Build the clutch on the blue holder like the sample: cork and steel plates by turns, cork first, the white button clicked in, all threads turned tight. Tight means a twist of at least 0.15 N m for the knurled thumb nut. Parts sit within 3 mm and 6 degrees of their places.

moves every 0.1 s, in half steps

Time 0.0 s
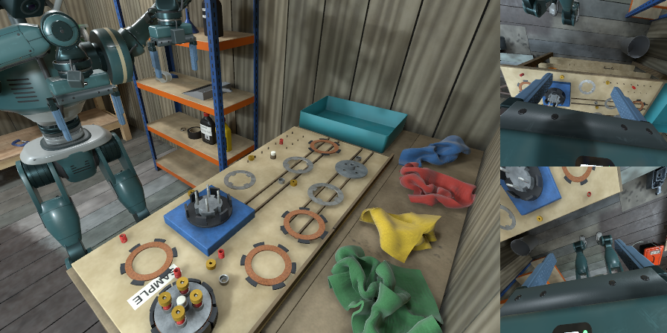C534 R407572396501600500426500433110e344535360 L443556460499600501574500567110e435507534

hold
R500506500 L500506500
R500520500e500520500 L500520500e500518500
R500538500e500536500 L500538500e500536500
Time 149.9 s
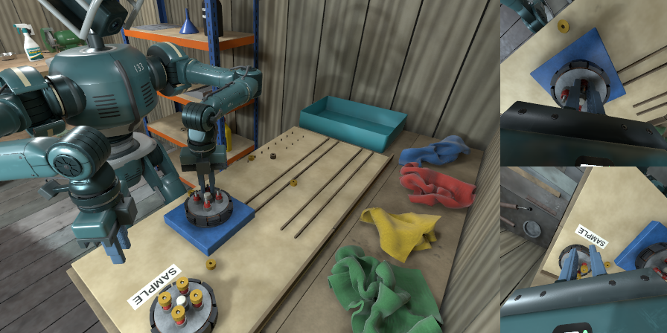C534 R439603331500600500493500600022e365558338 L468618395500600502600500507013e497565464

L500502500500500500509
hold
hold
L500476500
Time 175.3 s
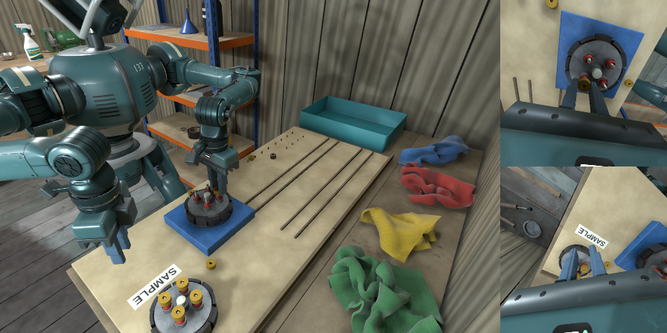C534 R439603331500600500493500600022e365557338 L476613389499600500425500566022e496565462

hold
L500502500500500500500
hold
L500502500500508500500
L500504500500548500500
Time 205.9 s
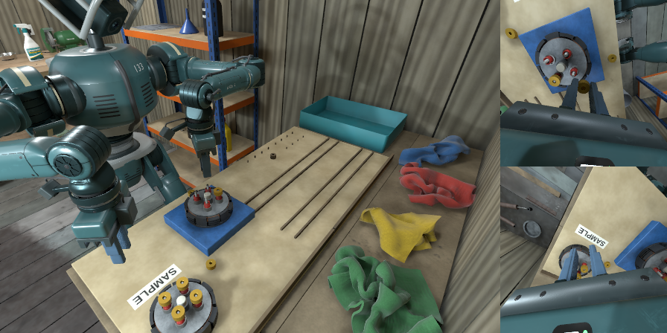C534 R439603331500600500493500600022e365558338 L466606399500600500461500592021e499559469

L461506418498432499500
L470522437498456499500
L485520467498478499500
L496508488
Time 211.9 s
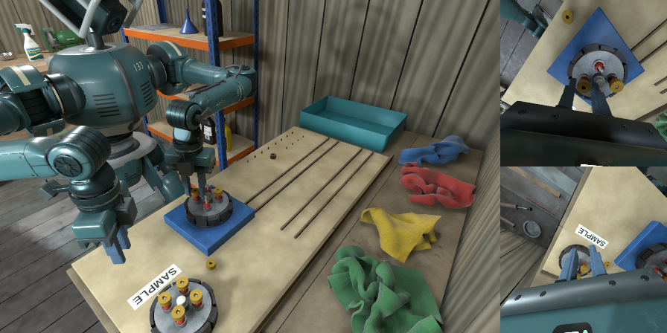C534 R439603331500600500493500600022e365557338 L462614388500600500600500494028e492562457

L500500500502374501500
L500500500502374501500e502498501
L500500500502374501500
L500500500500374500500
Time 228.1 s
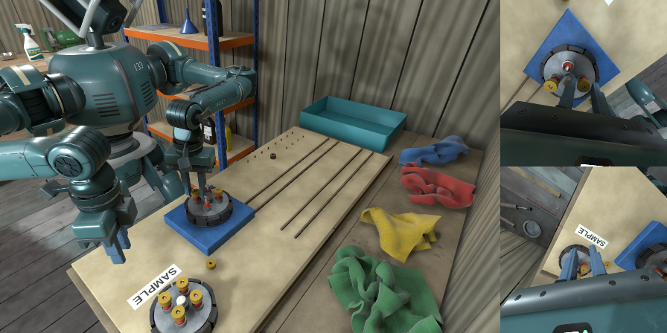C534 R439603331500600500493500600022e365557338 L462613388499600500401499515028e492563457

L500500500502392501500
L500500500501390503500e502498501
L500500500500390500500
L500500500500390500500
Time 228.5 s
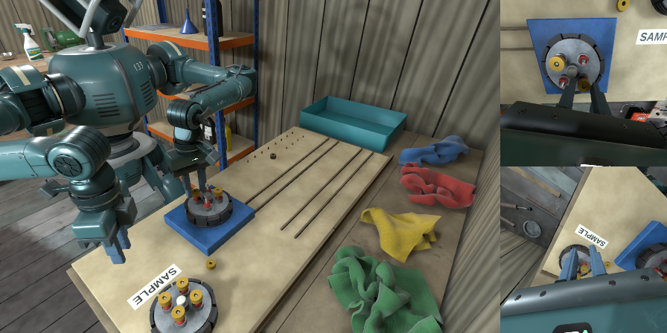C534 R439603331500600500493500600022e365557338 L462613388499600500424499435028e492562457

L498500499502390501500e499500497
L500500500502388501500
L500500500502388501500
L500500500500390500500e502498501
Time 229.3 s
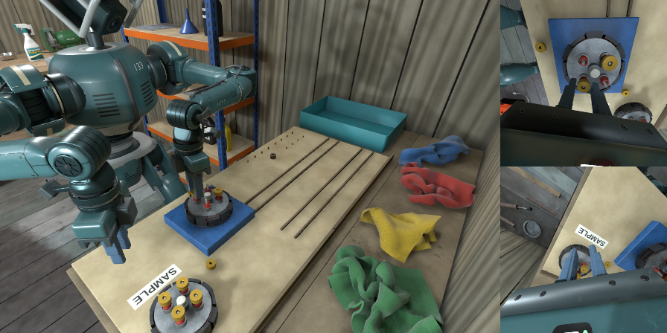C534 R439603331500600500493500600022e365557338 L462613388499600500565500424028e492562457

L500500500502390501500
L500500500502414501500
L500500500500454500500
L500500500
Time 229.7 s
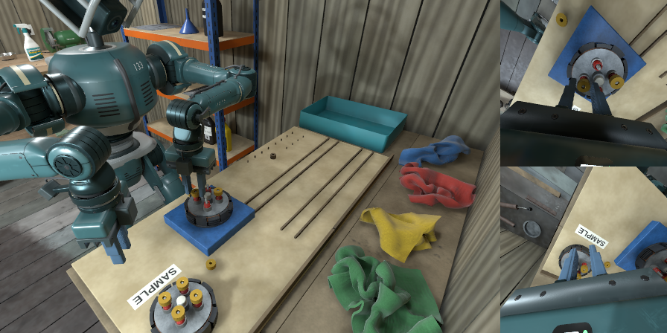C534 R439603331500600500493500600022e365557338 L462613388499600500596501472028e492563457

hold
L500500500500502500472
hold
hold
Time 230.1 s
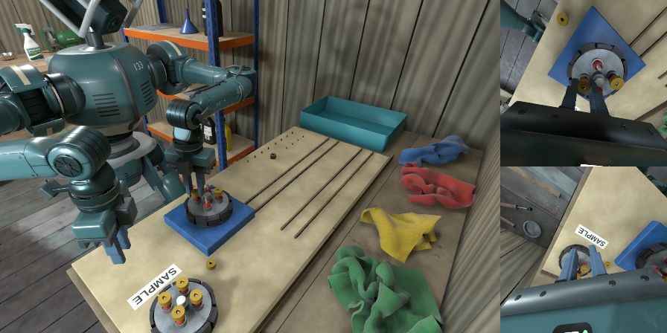C534 R439603331500600500493500600022e365557338 L462613388500600500596500474021e492563457

hold
L500500500500524500500e502494501
L500500500500564500500
L500500500498596499500
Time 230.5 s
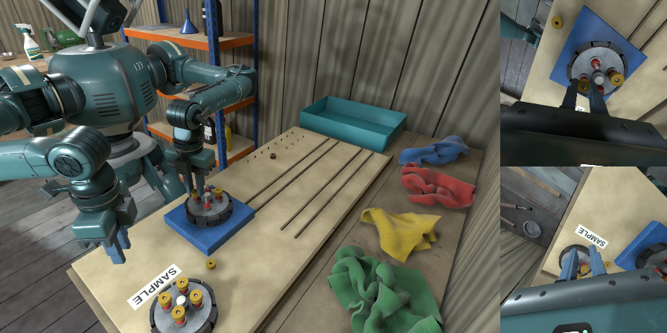C534 R439603331500600500493500600022e365557338 L462613388499600500589501455021e492562457

L500500500498608499500
L500500500498612499500e502498501
L500500500498610499500
L500500500497610498500
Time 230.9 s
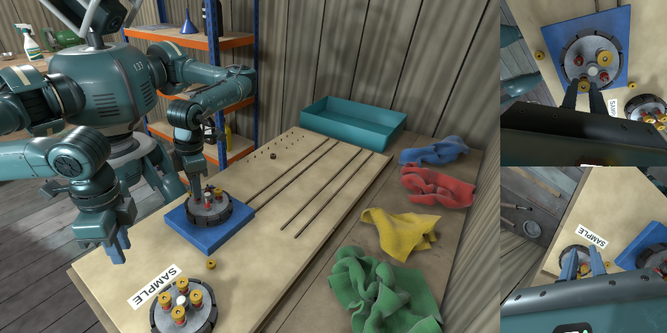C534 R439603331500600500493500600022e365557338 L462613388499600500541501409021e492562457

L500500500497610498500
L500500500497612498500e502496501
L500500500498612499500
L500500500498610499500
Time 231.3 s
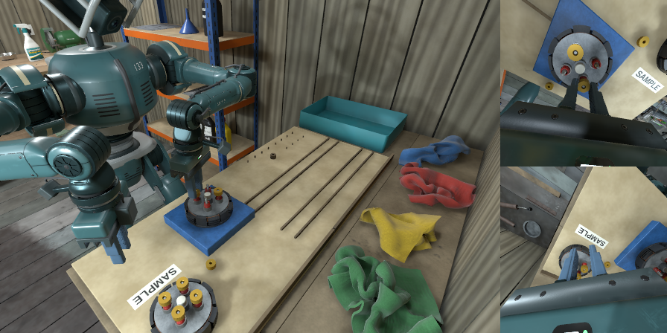C534 R439603331500600500493500600022e365557338 L462613388499600501456500410021e492562457

L500500500498610499500
L500500500497610498500
L500500500497612498500e503496502
L500500500498612499500
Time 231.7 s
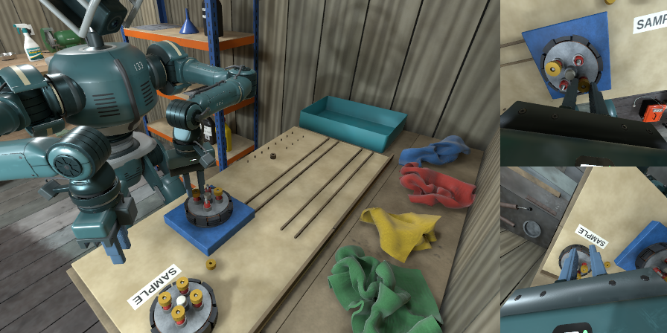C534 R439603331500600500493500600022e365557338 L462613388500600500405500468021e492563457

L500500500498610499500
L500498500498586499500
L500498500500546500500
hold
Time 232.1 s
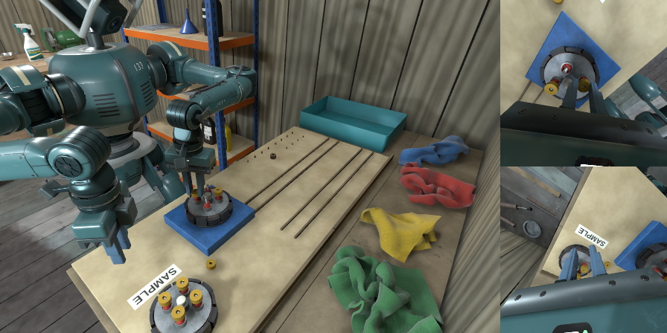C534 R439603331500600500493500600022e365557338 L462613388499600500403499525021e492563457

hold
hold
L500498500500500500510
L500498500500500500507
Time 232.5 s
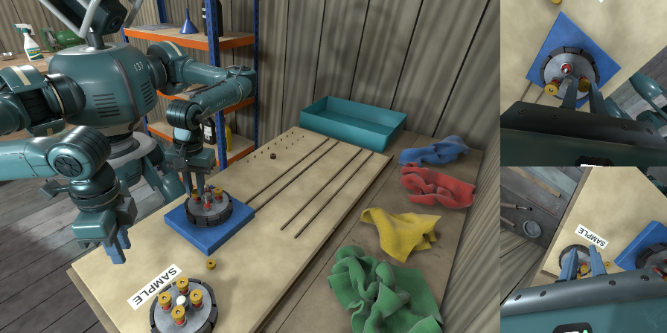C534 R439603331500600500493500600022e365557338 L462613388499600500403500526025e492563457

hold
hold
L505482503
L511450509
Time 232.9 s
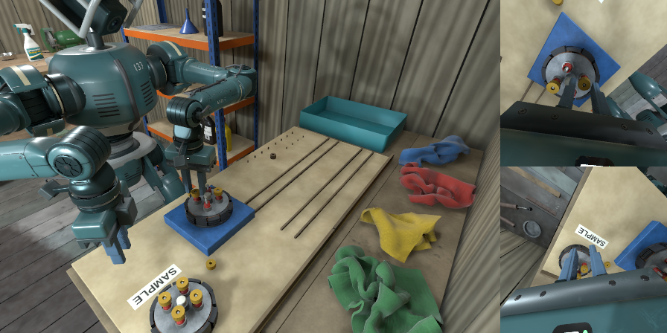C534 R439603331500600500493500600022e365557338 L462611388500600500403500526028e492562457

L533434523500492500500e517464527
L562448545500480500500e532468555
R516506508500488500512 L589472562500466500500
R545516523500468500500 L601490569500456500500
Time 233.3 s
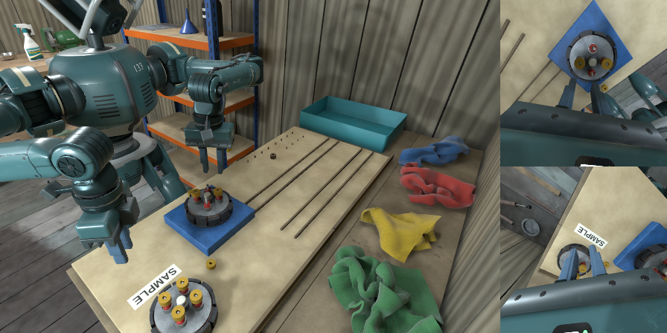C534 R441604332500600500487500599026e366558338 L476601398500600499400500509028e498557467

R565526533500444500500 L603500570502450501500
R570534536500426500500 L602506572502446501500
R566536534500418500500 L600506571500444500500e524502580
R560534532500416500500 L602504572500444500500e518498581
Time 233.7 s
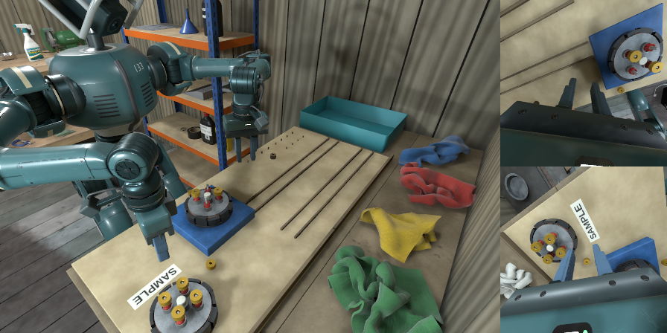C534 R454610339500600500445500584034e379560341 L494602410500600500403499476028e505558485

R558532531500416500500 L603502570500448500500
R559532529501414498500 L601504569503454499500
R563538531501414498500 L591504563503462499500
R563548531501416498500 L575504553501472498500
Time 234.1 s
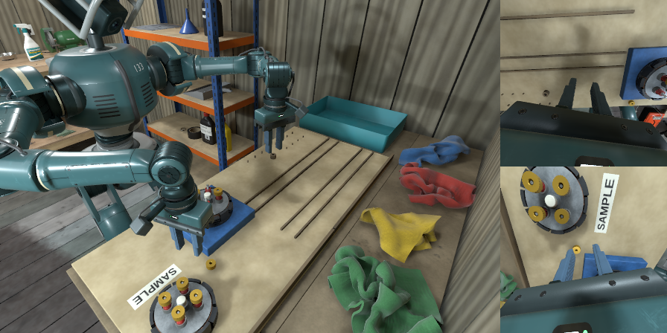C534 R466617345501600500407501537034e391564346 L515603424500600500417500445028e506559499

R555556529501428498500 L551502536500484500500
R539564521501452498500 L523500516500494500500
R522554511499474497500
R507528504498490499500
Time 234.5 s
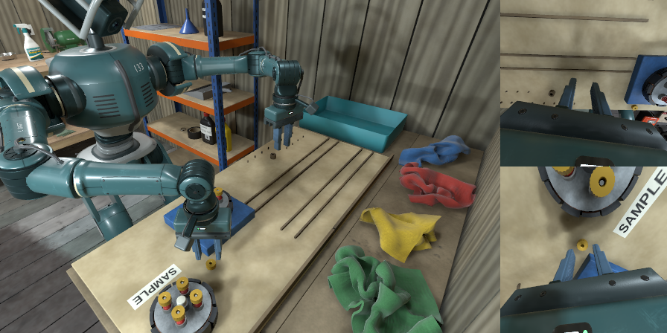C534 R475629350501600500400501500034e399570351 L521603429500600500421500439028e506559503

hold
L500500500
R500500500
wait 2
L500502500
hold
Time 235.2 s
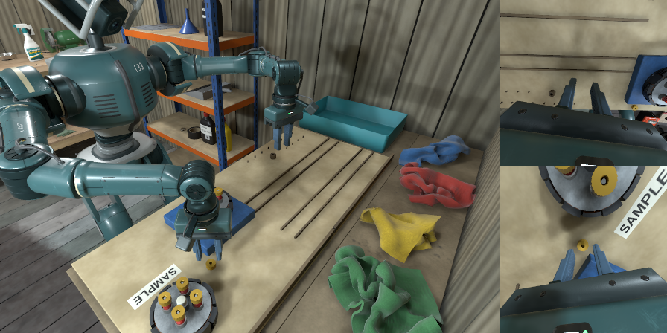C534 R475629350501600500400501500034e399570351 L521603429500600500421500439028e507559503

hold
hold
R501514498500480500500
R502528497500464500500
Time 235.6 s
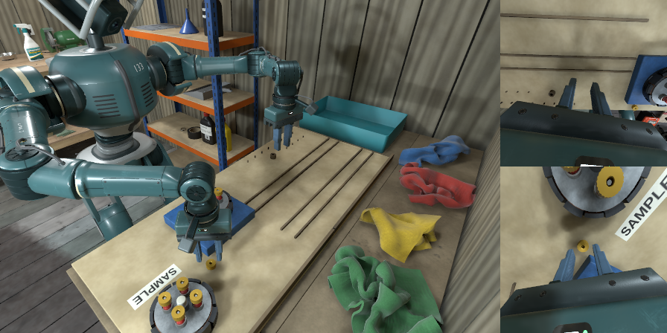C534 R475631350501600500400501491034e399570351 L521603429500600500421500439028e507559503

R501534498500470500500
R503528499
R500518500
R500510500500500500466
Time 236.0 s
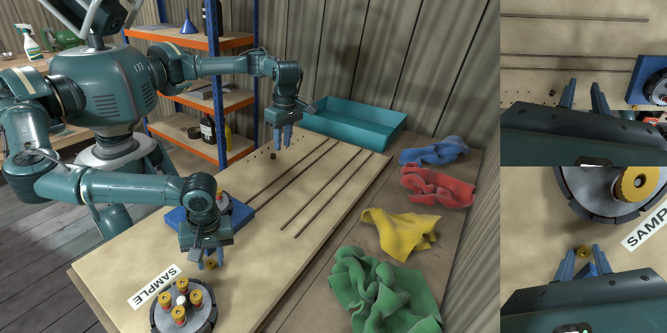C534 R475636349501600500402501482034e400573352 L521603429500600500421500439028e507559503

hold
hold
hold
hold
hold
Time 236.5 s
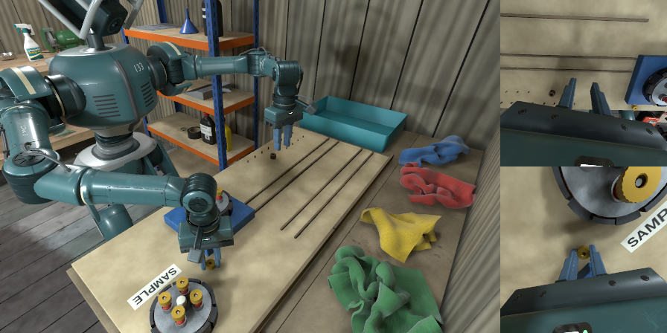C534 R475637349501600500402501482022e400573352 L521603429500600500421500439028e507559503

R501460503
R500420507500494500500
R497402524500466500500
R493414542502432501500
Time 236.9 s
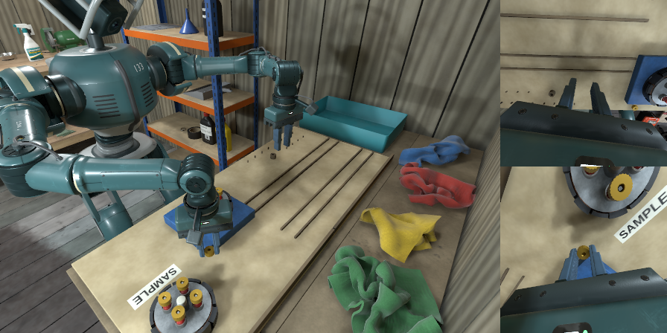C534 R475624352502600500404501473022e399567351 L521603429500600500421500439028e507559503

R491434553500414500500
R491452558500410500500
R491464558499410502500
R492464559499408502500
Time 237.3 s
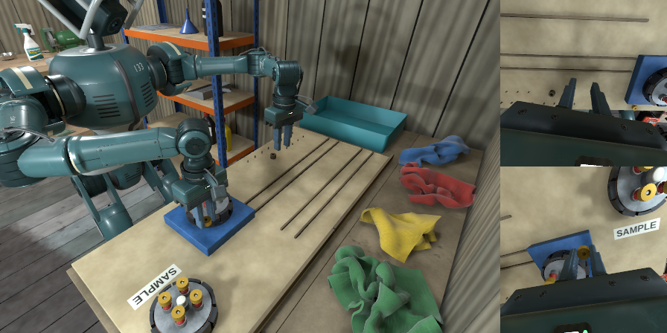C534 R473613363501600500438500421022e399562350 L521603429500600500421500439028e507559503

R491464565500408500500
R490468566500412500500
R491490565500430500500
R492514556500452500500
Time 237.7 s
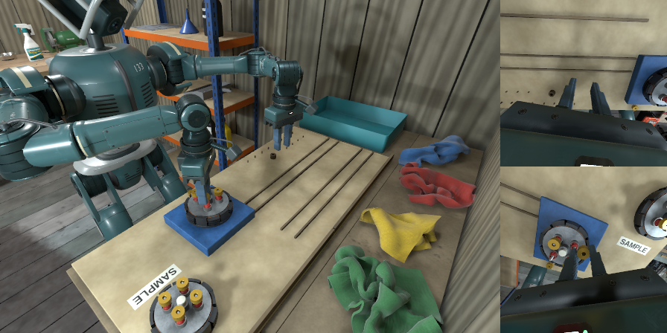C534 R471607375501600499489500401022e400559351 L521603429500600500421500439028e507559503

R495518535502474501500
hold
hold
hold
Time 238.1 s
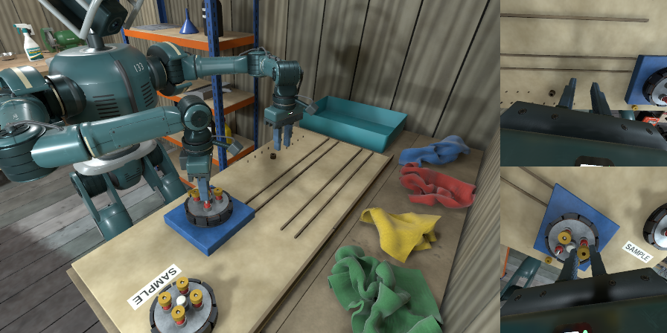C534 R470609381501600500506500400022e401560352 L521603429500600500421500439028e507559503

R501502498
R502506497
R501510498499500502500
R501514498
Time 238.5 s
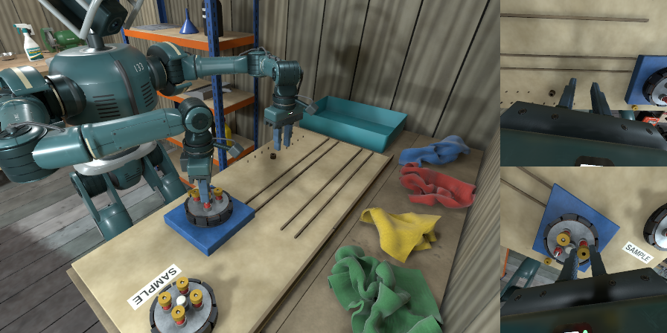C534 R471611380500600500505500400022e401561352 L521603429500600500421500439028e507559503

R500514500e502500501
R500514500e498500499
hold
hold
hold
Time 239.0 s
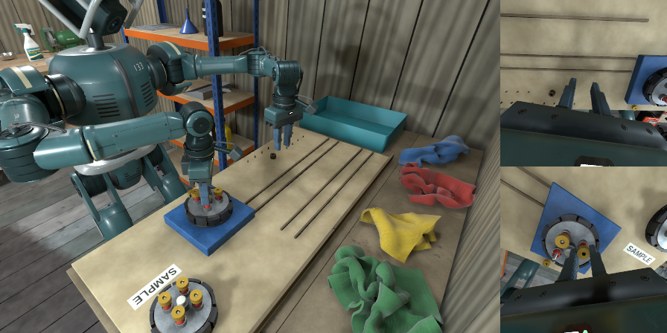C534 R471613380500600500505500400022e401561352 L521603429500600500421500439028e507559503

R500504500500550500500
R500504500500598500500
R500506500500622500500
R500506500500622500500
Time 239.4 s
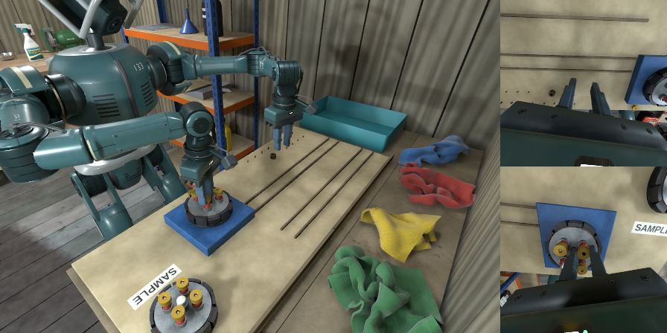C534 R471613380500600500463500407022e401561352 L521603429500600500421500439028e507559503

R500506500500624500500
R500506500500624500500 L501500498
R500506500500624500500
R500506500500624500500
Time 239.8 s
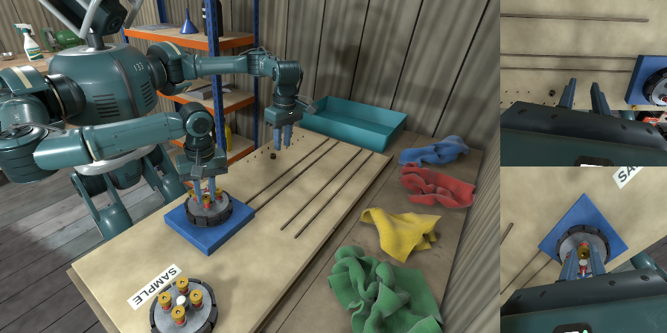C534 R471613380501600500405501468022e401561352 L521603429500600500421500439028e507559502

R500506500499624502500
R500506500499624502500e503496502
R500506500499624502500
R500506500500624500500
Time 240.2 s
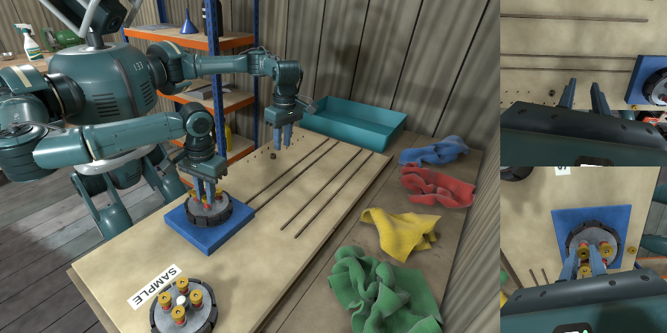C534 R471613380501600500421500561022e401561352 L521603429500600500421500439028e507559502

R500506500500624500500
R500506500499624502500
R500506500499624502500
R501506498499624502500
